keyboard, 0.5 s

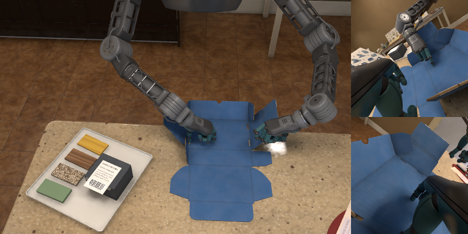R 77 1133 927, 0 100 0, 100 0 -5, 51, tips 15 2 124, 15 92 125, 6 44 74, -10 40 66. L 299 1046 844, -21 98 -2, 97 21 7, 29, tips 16 -16 107, 16 -78 107, 6 -44 74, -10 -40 66. Base. Camera 1150, -1 74 68, 100 2 0

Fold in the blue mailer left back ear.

R> x15 thumb 0 1 0 index 0 -1 0 L> d19 f61 s5 k1 q11 j9
